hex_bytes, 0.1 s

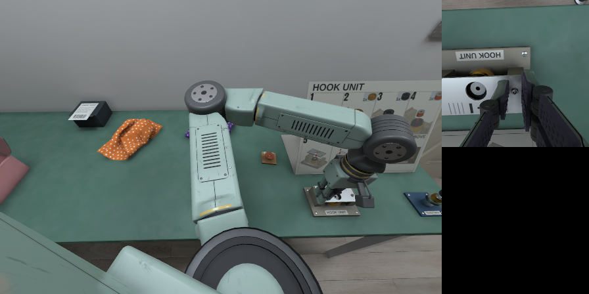R 306 478 216, 0 100 0, -100 0 2, 14. Base. Head 22 50. Camera 1325, 0 77 64, 100 0 0

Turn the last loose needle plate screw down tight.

7FF7E48007F97FB52CE10800800800800800
